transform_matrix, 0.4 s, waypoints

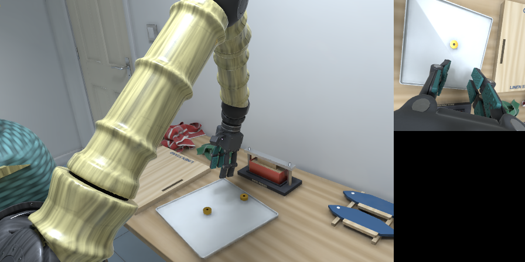R 724 17 148, -14 19 -97, 31 94 14, 49. Base. Camera -14 -638 730, 64 66 -41, 69 -72 -9
matrix: -0.942 0.307 -0.137 0.724 0.279 0.941 0.194 0.017 0.188 0.144 -0.971 0.148; gripper: 0.049
base: 0.000 0.000 0.000

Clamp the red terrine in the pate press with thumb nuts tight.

matrix: -0.991 -0.121 -0.048 0.670 -0.123 0.992 0.039 0.026 0.042 0.045 -0.998 0.092
